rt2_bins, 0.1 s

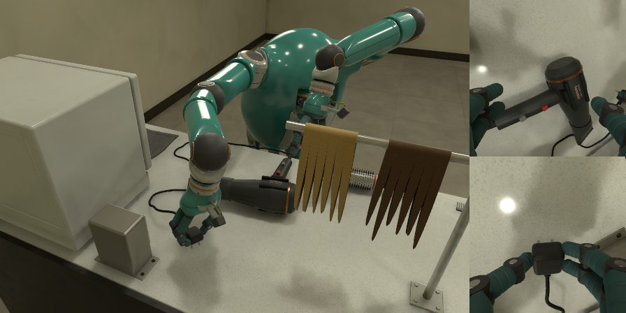R 570 -568 59, -14 -16 -98, 27 -95 12, 29, tips 0 -23 145, 12 24 146, -12 23 146. L 468 -239 146, 24 -34 -91, 45 -79 42, 100, tips 0 59 146, 12 -59 146, -12 -58 147. Camera 1127 -672 632, -79 29 -55, 35 94 -1

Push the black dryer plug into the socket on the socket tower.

0 123 129 136 126 121 123 225 128 128 128 128 128 128 128 128 128 128 128 128 128 128 128 52 128 128 128 128 128 128 128 128 128
